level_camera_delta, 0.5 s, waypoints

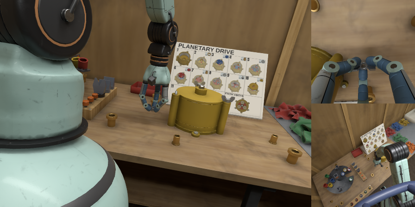R 25 279 705, -1 100 -1, -75 0 66, 13, tips 0 -13 147, 13 7 147, -14 8 147. Base. Camera 342, 4 35 94, 99 -12 0

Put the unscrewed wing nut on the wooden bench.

R496548499501500500487t500501499i498499499m502499499
